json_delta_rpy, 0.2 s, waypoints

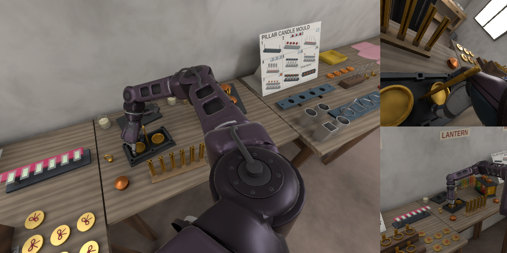R 473 -256 28, 2 -3 -100, -37 93 -3, 31, tips 13 14 104, 13 77 106, 5 38 53, -9 36 47, -18 35 43. Base. Head -56 50. Camera 95 -67 586, 36 -53 -77, -82 -57 0

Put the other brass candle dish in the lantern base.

{"arm": {"position": {"x": 1.0, "y": -5.5, "z": 24.5}, "rotation": {"roll": -0.4, "pitch": -0.2, "yaw": -2.2}, "grip": 0.46, "thumb": {"thumb_x": 0.0, "thumb_y": -6.0, "thumb_z": 0.0}, "index": {"index_x": 0.0, "index_y": 3.1, "index_z": 0.0}, "middle": {"middle_x": 0.0, "middle_y": -0.5, "middle_z": 0.7}, "ring": {"ring_x": -0.3, "ring_y": -0.6, "ring_z": -0.3}, "little": {"little_x": 0.1, "little_y": 0.0, "little_z": 0.5}}, "base": {"forward": 0.0, "left": 0.1, "turn_left": 0.0}}
